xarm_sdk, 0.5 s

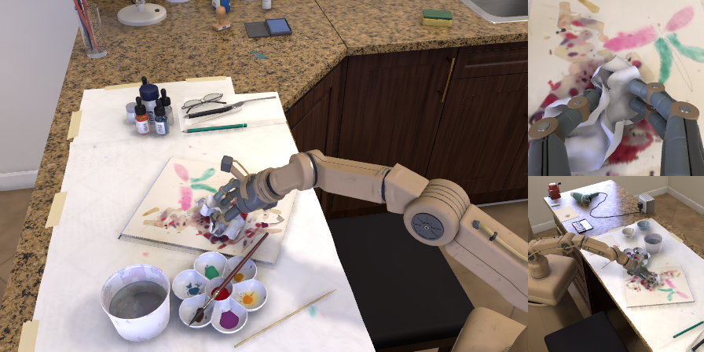R 656 34 28, 75 16 -64, 33 -93 16, 26, tips 0 -22 122, 10 17 123, -10 18 123. Camera 179 556 688, 44 -63 -64, -82 -58 0
arm.set_servo_cartesian([655.9, 34.0, 27.7, 165.9, -48.5, 30.3])
arm.set_gripper_position(206)
arm.move_thumb(0.0, -22.3, 122.3)
arm.move_index(9.7, 17.5, 123.1)
arm.move_middle(-9.7, 18.1, 123.4)

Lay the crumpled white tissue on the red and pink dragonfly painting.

arm.set_servo_cartesian([630.2, 28.9, 50.1, 166.6, -48.4, 29.8])
arm.set_gripper_position(318)
arm.move_thumb(0.0, -27.3, 122.3)
arm.move_index(9.7, 26.5, 123.1)
arm.move_middle(-9.7, 27.1, 123.4)
